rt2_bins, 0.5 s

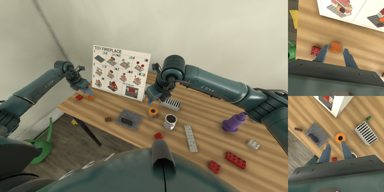R 427 9 158, 27 22 -94, 66 -75 2, 35. L 532 445 54, 20 -4 -98, -23 -97 0, 50. Base. Camera 110 11 500, 70 10 -71, 14 -99 0

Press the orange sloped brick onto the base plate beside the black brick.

0 148 71 168 134 126 68 175 128 128 128 128 128 128 139 128 128 128
